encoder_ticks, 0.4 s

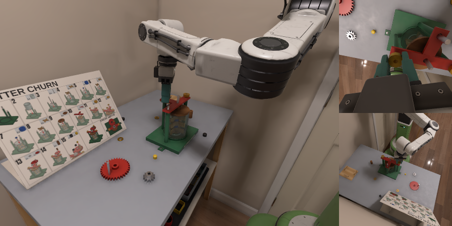R joints -88 72 87 109 -74 -99 -46, 679 215 224, 0 0 -100, 44 -90 0, 27. Torso joints 580. Base. Camera 359 724 472, 45 -76 -46, -84 -53 6
1050,2871,3038,3290,1204,927,1527,27,580,0,0,2048

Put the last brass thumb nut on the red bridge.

1038,2863,3048,3304,1213,930,1523,0,580,0,0,2048
